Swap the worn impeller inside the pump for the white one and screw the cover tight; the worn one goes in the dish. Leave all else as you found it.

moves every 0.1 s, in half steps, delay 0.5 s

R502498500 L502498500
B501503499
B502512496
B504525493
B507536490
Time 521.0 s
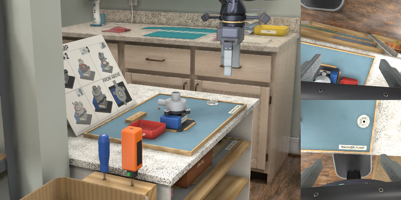C515 R569587694500600500533500594110e643516717 L558576606500600500467500406110e633514583

B509546487
B510554484
B511561482
L502500496 B512563482
B513564481
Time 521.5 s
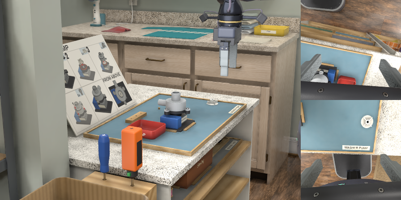C515 R565587688500600500535500594110e639516709 L553576600500600500465500406110e627514575

B513564481
R502500500 B511559483
B509551485
B508544487
B507534490
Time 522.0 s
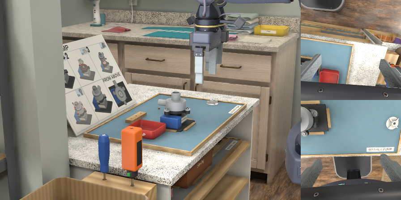C515 R552587669500600500540500592110e629516689 L535576582500600500460500408110e610514556

B504521494
hold
hold
hold
hold
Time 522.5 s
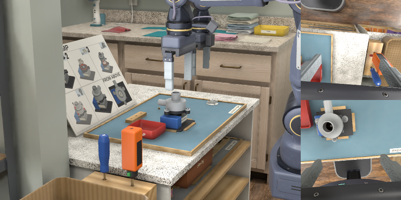C515 R538587651500600500546500589110e616516665 L517576565500600500455500411110e589514534

hold
R502498500 L480514487500500502500
L459528473502500504500
L441540462504500506500
L433544456504500508470
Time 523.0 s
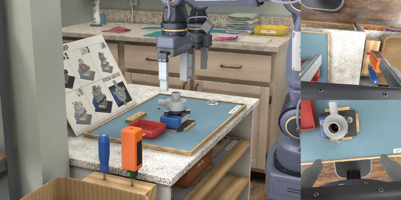C515 R537587650500600500546500589110e613516662 L515576564500600500454500411110e585514530

L431546454502500508500
L431546454502500508500
L441538460502500506500
L457528469502500506500
L478514485
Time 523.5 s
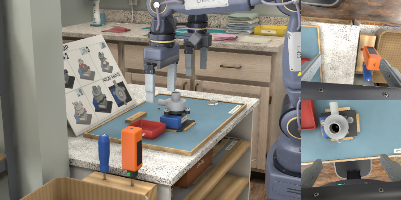C515 R537587649500600500546500589110e613516661 L504583558498600502454501411110e581514532

hold
hold
hold
hold
hold
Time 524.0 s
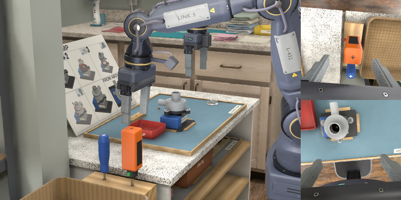C515 R537587649500600500546500589110e613516661 L489594548493600504454501411080e569517535

L504496502
hold
L504496502
L504498502
hold
L502502502
L500528500
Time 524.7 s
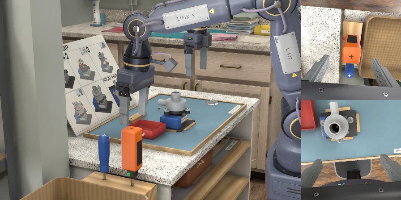C515 R537587649500600500546500589110e613516661 L488594548492600504454500411080e569517535

L500562498500502500500
L498588498
L500592500
L502580500
L504556500
L504530500
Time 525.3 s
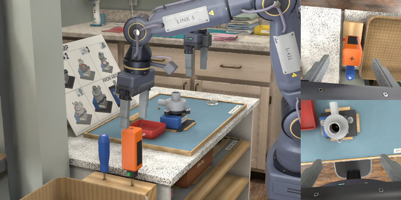C515 R537587649500600500546500589110e613516661 L488598548492600504454500411080e568517535

hold
hold
L502498502500500500460
L502498502500500500460
L502498502498500502460
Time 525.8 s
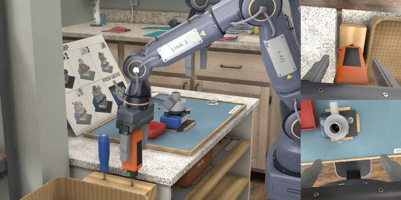C515 R537587649500600500546500589110e613516661 L488618548493600504453500412080e560520536

L502498500498500502460
L502498500500500500460
L502498500500500500460
L504498502500500500490
L504498502500500500490
L502498502502500500490
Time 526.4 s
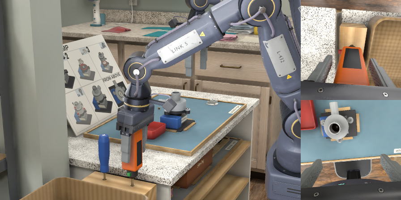C515 R537587649500600500546500589110e613516661 L488619548492600504453500412061e560520536

hold
hold
hold
hold
hold
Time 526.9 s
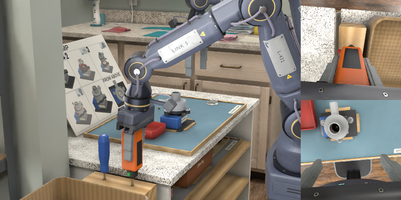C515 R537587649500600500546500589110e613516661 L488619547492600503453499412042e560520536

L504464502
L504428502
L502402502
R504498502500498502470 L502396500
R502498498496486514500 L502392502
R502496494493474530500 L506392506
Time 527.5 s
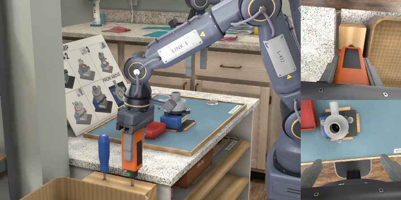C515 R537587649500600500546500589110e613516661 L488618547492600504453500412042e560520536

R504494490491464540500 L515398520
R504494486489458546500 L521402533500504500500
R504494486487456546500 L527418547500522500500
R504494486489456546500 L534436559500540500500
R504494484489456546500 L540454573500556500500
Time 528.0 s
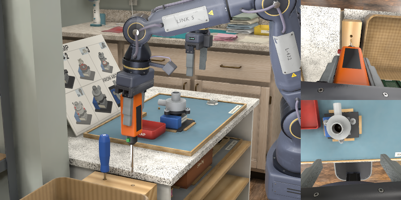C515 R536587649494600498540504592110e615516662 L488593548492600504453500412042e568517535

R505494482487456548500 L548466585500566500500
R508494484487456546500 L551482589500564500500
R508494486489458544500 L553492591500560500500
R508494486491460542500e517510530 L548498587500556500500
R510496484491460542500e507516540 L551500589500556500500
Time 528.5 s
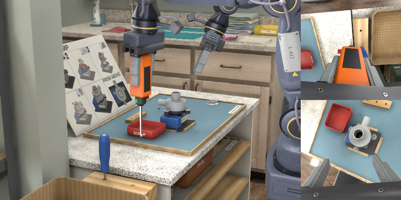C515 R537586645457588479496521598080e634513670 L495572559493600506436500423042e574515535

R510496486491462542500e497520548 L548500587500554500500
R512494486489458544500 L553498593502556500500
R512494488489460544500 L553498595502558498500
R512494488491466538500 L555500596500560500500
R510496492495476526500 L555500598500562500500
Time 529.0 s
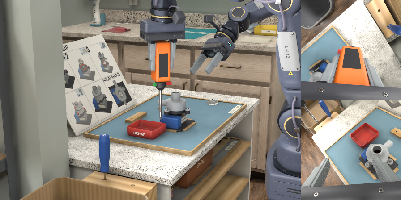C515 R538585640440563452451519585080e644515676 L508569583497600508405500470042e576515535

R506498496496488514500 L557500600500564500500
L551500589502556500500
L542498575502546500500
L529498549502530500500
R502498498 L515498522500514500500
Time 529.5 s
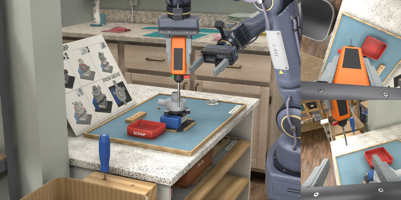C515 R541584637442537427422502563080e641521689 L522570608502600508403500523042e571515541

hold
L500496498
hold
hold
hold
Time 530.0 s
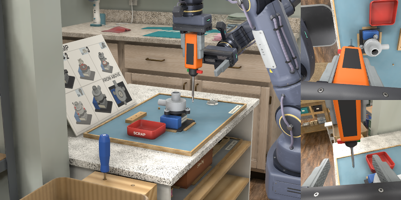C515 R541584637443534425421500561080e640523692 L532570627505600507420500560042e563516552

R504500498 L500498496
L500498494
hold
R502498498
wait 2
R492498484
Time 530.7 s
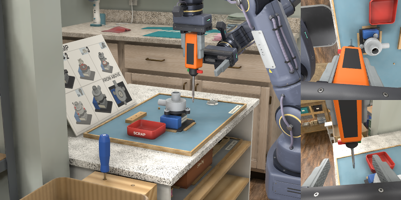C515 R541584637443534425421500561080e640523692 L532570627505600506421500561042e563516553

R477500467
R467500455
R465500451
R467498461
R469498475
R470498497
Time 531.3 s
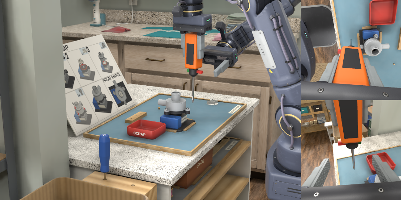C515 R540584635443534425421500561080e640523692 L532570627505600506421500561042e563516552

R474500511
R484498510502500500500
R492498508
R500498500500500500500
hold
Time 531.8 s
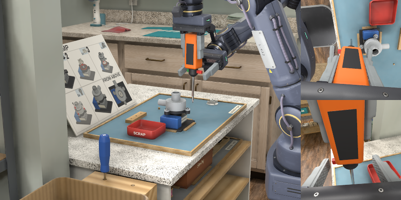C515 R530584626443534425420500561080e628526695 L532570627505600507421500561042e563516552

hold
R518498497
R540498497
R546498507
R543498521
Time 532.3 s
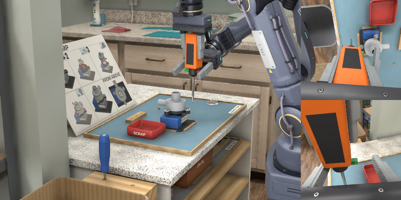C515 R527584628443534425421500561080e625527695 L532570627505600507421500561042e563516552

R543498537 L482498513502508500500
R553498549 L455498529502518500500
R567500550 L431498546500526500500
R579500542 L421496552500530500500
R575500530 L433504544502526500500
